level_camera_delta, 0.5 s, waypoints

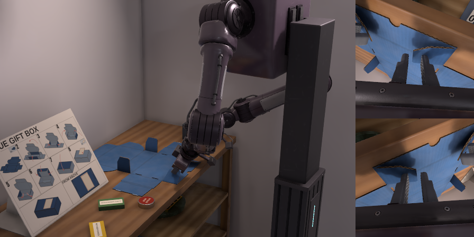R 49 802 1746, -65 76 -4, -42 -41 -81, 20. L -5 802 1643, -34 76 55, -41 40 -82, 20. Base. Camera 1642, 0 35 94, 100 0 0

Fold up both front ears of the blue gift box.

R502512496509508515500 L505512501507493517499 B500500500
